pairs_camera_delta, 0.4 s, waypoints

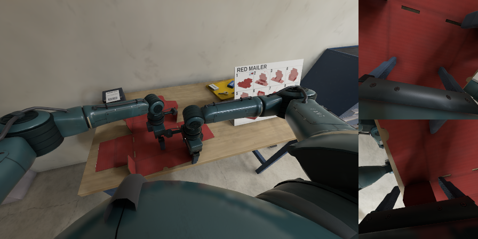R 45 136 531, 0 69 73, -30 -69 66, 100. L -95 89 589, 0 70 72, 33 68 -66, 109. Base. Head -19 46. Camera 499, 0 -70 -72

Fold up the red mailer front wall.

R: position x=-2 y=-14 z=+18 rotation rx=-0.2 ry=+0.0 rz=+0.0 | L: position x=+0 y=+10 z=+10 rotation rx=-0.2 ry=+0.2 rz=+0.0 grip=+1
